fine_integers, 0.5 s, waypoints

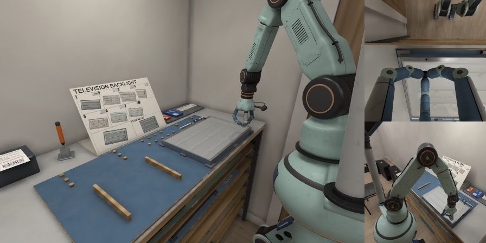R 307 -234 56, 1 -1 -100, 50 86 0, 10, tips 0 -13 132, 11 6 133, -12 6 133. Base. Camera -8 674 440, 57 -73 -37, -78 -62 1
30718,-23425,5647,8167,30218,-68,996,0,-1290,13249,1132,597,13306,-1164,630,13304,0,0,0

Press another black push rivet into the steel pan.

28190,-23256,5552,8210,30317,-68,0,0,-460,12635,-368,-103,12106,222,-160,12228,-9,6,0
